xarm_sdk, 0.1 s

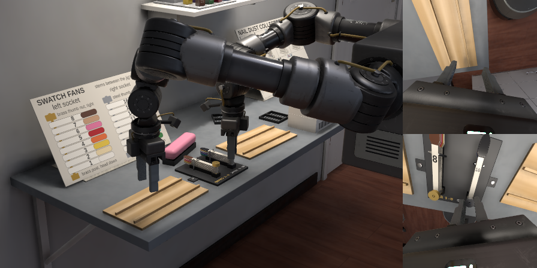R 543 -26 55, -1 0 -100, 39 -92 0, 21. L 547 340 110, 0 0 -100, -90 43 0, 60. Base. Camera -303 1290 743, 55 -75 -37, -81 -59 0
right.set_servo_cartesian([543.0, -26.1, 55.1, -179.7, 0.5, 23.2])
right.set_gripper_position(162)
left.set_servo_cartesian([547.3, 340.2, 110.2, -179.9, 0.3, -115.4])
left.set_gripper_position(461)
base.move(0.0, 0.0, 0.0)

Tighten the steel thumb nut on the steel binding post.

right.set_servo_cartesian([543.7, -26.7, 54.9, -180.2, 0.3, -6.8])
right.set_gripper_position(1)
left.set_servo_cartesian([547.6, 340.2, 110.1, -179.9, 0.3, -115.4])
